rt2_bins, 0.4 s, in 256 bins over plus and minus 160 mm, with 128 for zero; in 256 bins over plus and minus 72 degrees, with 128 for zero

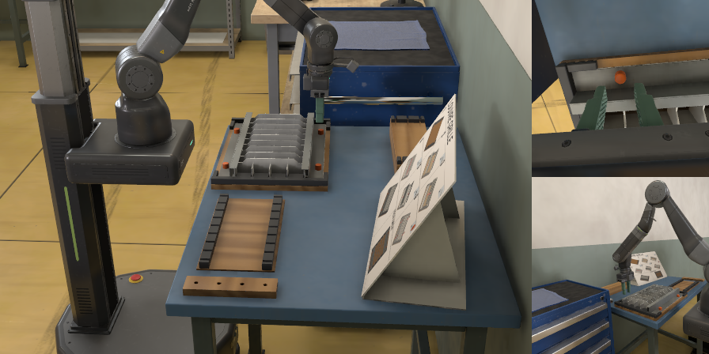R 529 85 74, -1 1 -100, 0 -100 -1, 32. Base. Camera 584 -1817 853, -10 89 -45, 100 9 -3

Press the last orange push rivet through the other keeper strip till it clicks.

0 104 128 190 128 128 128 88 128 128 128
